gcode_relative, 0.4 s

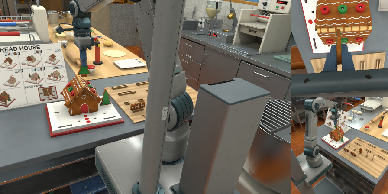R 522 145 256, 0 0 -100, 100 -3 0, 7. Base. Camera -429 406 603, 75 -47 -46, -50 -87 8

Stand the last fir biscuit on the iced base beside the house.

G91 G1 X11.7 Y90.4 Z-15.5 A0.2 B-0.1 C-0.5 S0.3
